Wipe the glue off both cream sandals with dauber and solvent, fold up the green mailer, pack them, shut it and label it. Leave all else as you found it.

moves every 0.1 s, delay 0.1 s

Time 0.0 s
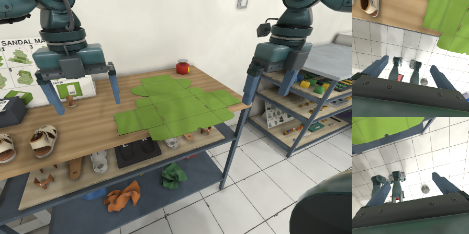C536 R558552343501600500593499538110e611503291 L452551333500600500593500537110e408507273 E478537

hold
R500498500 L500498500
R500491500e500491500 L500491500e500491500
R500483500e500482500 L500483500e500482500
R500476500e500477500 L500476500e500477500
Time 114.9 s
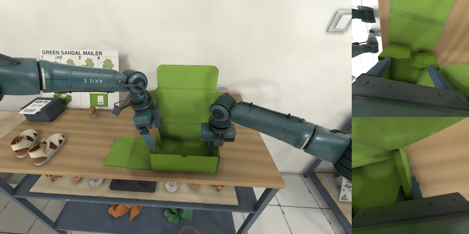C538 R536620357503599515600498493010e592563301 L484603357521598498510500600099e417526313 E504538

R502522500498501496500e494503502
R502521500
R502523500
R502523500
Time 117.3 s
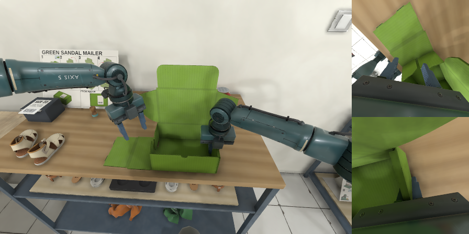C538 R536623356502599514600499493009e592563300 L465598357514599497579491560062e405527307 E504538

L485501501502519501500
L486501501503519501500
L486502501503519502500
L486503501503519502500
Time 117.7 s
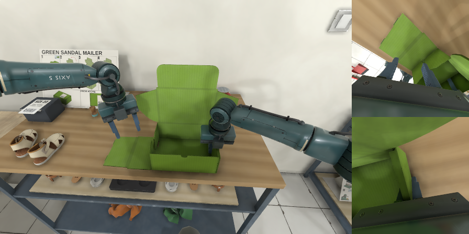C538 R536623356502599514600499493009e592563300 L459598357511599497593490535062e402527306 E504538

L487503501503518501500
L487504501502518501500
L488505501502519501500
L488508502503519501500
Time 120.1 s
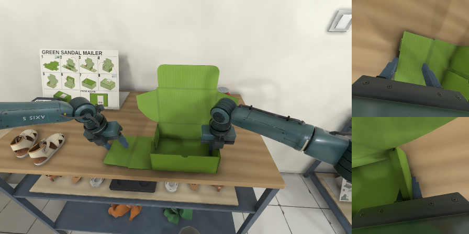C538 R537623356502599514600499493009e592563300 L446617360527594521596474494064e387540294 E504538

L512488500496499481500
L516490499494502481500
L520493499493505482500e502509502
R498506500500501499500 L521496499492507483500e508510509
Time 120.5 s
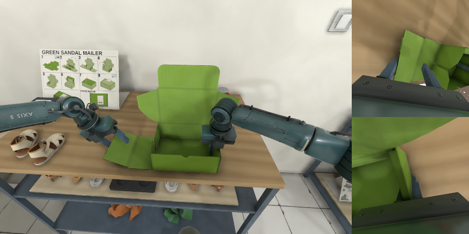C538 R537623356502599514600499493009e592563300 L451613359549586513587451495063e385543292 E504538

L523498498491508484500
L527500498491507485500
L529500498492506487500
L529491499495504492500
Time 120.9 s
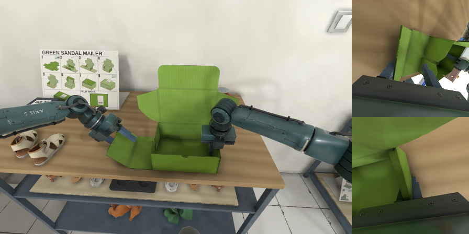C538 R537623356502599514600499493009e592563300 L461613358567574497574433494062e390549297 E504538

L526482499
L523475499500500502500
L523475499501500505500
L525478500501500509500
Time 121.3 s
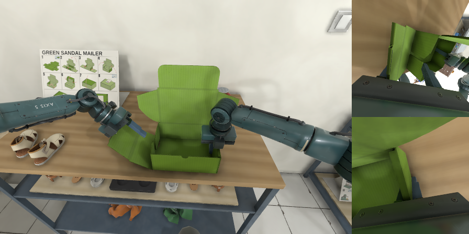C538 R537623356502599514600499493009e592563300 L471604358565575495575434494063e393545300 E504538

L526483499501499512500
L527489499501499514500e523475517
L526493499501500516500e529473518
L525496499501500518500
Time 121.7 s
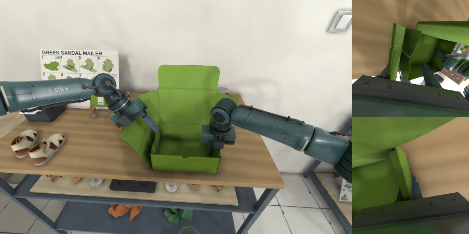C538 R537623356502599514600499493009e592563300 L481598357548588496587452493063e403534307 E504538

L523497500501500518505
L520492500502500515500
L520488499501500511500
L522491499501500506500
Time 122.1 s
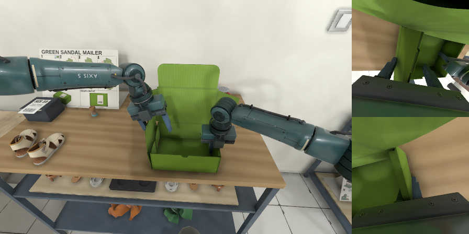C538 R537623356502599514600499493009e592563300 L490594356527596498596473492068e417525313 E504538

L524498499500500502494
L521509499500500500500
L516518499500500500500
L508516500
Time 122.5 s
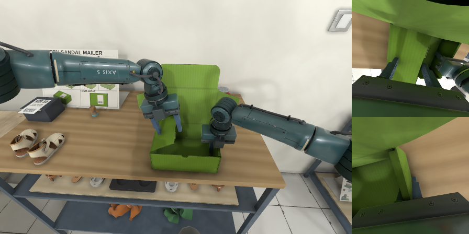C538 R537623356502599514600499493009e592563300 L498597355524597498597476492062e424526315 E504538

hold
L502504501500500499500
hold
hold
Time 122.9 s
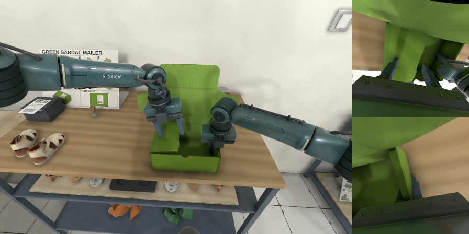C538 R537623356502599514600499493009e592563300 L499598355523597499597477493063e425526316 E504538

hold
L501503500
L501503500500500499471
L499504501499500497500
L497504502499501496500
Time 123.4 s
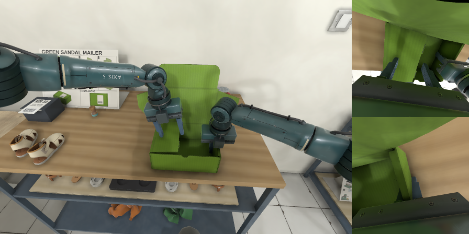C538 R537623356502599514600499493009e592563300 L499598356524597499597476493053e425527316 E504538

L495504502499501495500
L495504502500500497464
L495504502500500503500
L496504501501500509500
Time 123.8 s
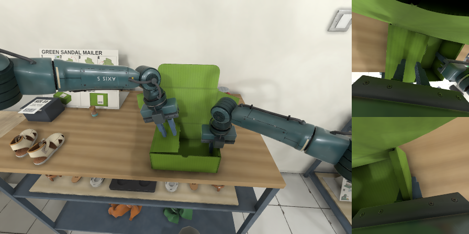C538 R537623356502599514600499493009e593563300 L497599356525597498596475492017e423528315 E504538

L497504501501500512500
L496504501501500513500e521489503
L495504501501500513500
L495502501501500513500
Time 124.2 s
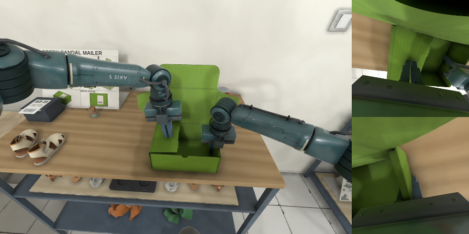C538 R537623356502599514600499493009e592563300 L495600356507600500599493492006e431524316 E504538

L496502501501500515500
L498501501501500517528
L497500501501500512500
L494500501
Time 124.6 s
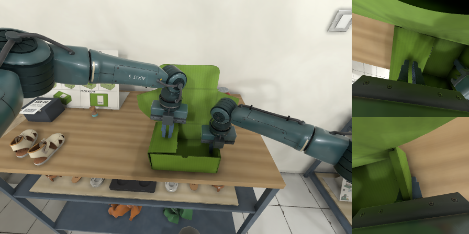C538 R537623356502599514600499493009e592563300 L494601356486599501599514492020e441522317 E504538

L492500502
L492501502499500499540
L492501502499500499540
L491501501500500498538
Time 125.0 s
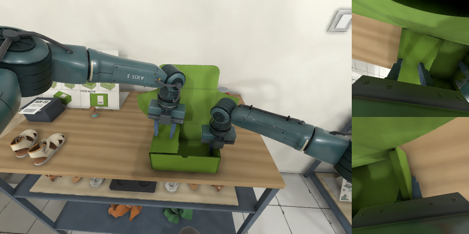C538 R537623356502599514600499493009e592563300 L490600357487599501599513492051e438522317 E504538

L491501501500500498500
L491500501500500498500
L492501501500500498500
L493501502500500496500
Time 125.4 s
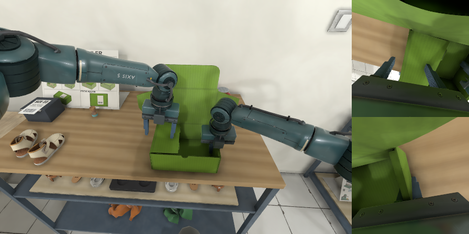C538 R537623356502599514600499493009e592563300 L487600357490599501599510492080e433521316 E504538

L494504501499500491500
L496507501498500485500
L497508501498500482500
L499507501499500482486
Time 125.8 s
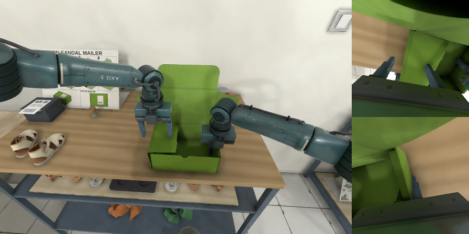C538 R537623356502599514600499493009e592563300 L485602357510600499599490492080e422525314 E504538

L505506500499500488500e486508497
L511505500
L515505500
L514504500500500500500
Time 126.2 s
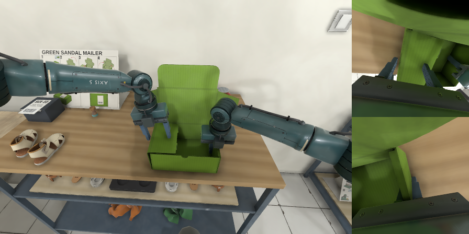C538 R537623356502599514600499493009e592563300 L489604357520598498598480492066e420528314 E504538

L509503500
hold
hold
L502510502503500499497
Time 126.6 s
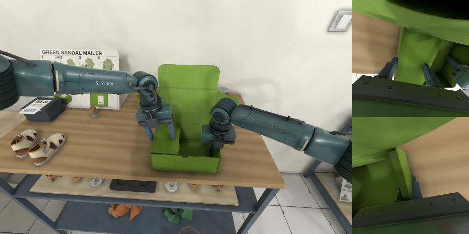C538 R537623356502599514600499493009e592563300 L490604357520598499598480492068e422528315 E504538

L502518505506499499493
L502523506507499499500
L502525506507499499486
L499527505506499501500
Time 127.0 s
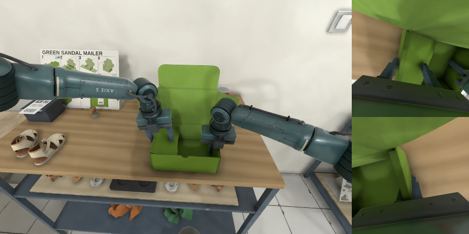C538 R537623357502599514600499492009e592563300 L489610359519598508598482492055e421529315 E504538

L498526504505499505490
L497524503503500510500
L496520502502500514490
L495512502501500510460
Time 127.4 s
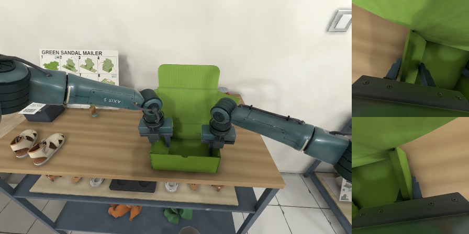C538 R537623356502599514600499492009e592563300 L487618360504599513600497492038e428530317 E504538

L496506501501500504490
L498503501500500501490
L496503501500500502490
L494503501500500503490
